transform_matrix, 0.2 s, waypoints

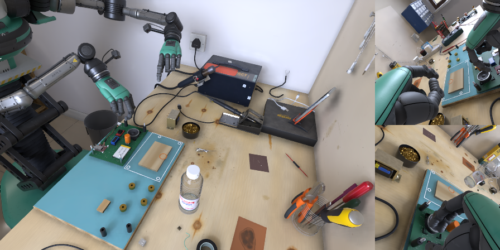R 505 84 80, 7 -3 -100, 99 -12 7, 21, tips 14 29 124, 24 65 126, 7 65 125, -10 40 66, -21 39 60. L 577 248 169, 14 -33 -93, -34 87 -36, 0, tips 32 -78 95, 29 -110 121, 6 -41 64, -10 -37 59, -22 -37 54. Base. Camera 926 -399 558, -27 72 -64, 91 41 7
right matrix: 0.126 0.990 0.070 0.505 0.992 -0.124 -0.027 0.084 -0.018 0.073 -0.997 0.080; gripper: 0.021; thumb: 0.014 0.029 0.124; index: 0.024 0.065 0.126; middle: 0.007 0.065 0.125; ring: -0.010 0.040 0.066; little: -0.021 0.039 0.060
left matrix: -0.931 -0.337 0.139 0.577 -0.364 0.871 -0.330 0.248 -0.010 -0.358 -0.934 0.169; gripper: 0.000; thumb: 0.032 -0.078 0.095; index: 0.029 -0.110 0.121; middle: 0.006 -0.041 0.064; ring: -0.010 -0.037 0.059; little: -0.022 -0.037 0.054
base: 0.000 0.000 0.000

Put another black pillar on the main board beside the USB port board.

right matrix: 0.135 0.989 0.061 0.527 0.991 -0.133 -0.029 0.042 -0.021 0.064 -0.998 0.094; gripper: 0.023; thumb: 0.015 0.028 0.124; middle: 0.007 0.066 0.125; ring: -0.010 0.040 0.065; little: -0.021 0.038 0.059
left matrix: -0.931 -0.337 0.139 0.577 -0.364 0.871 -0.329 0.248 -0.010 -0.357 -0.934 0.169; thumb: 0.033 -0.078 0.094; little: -0.022 -0.037 0.055
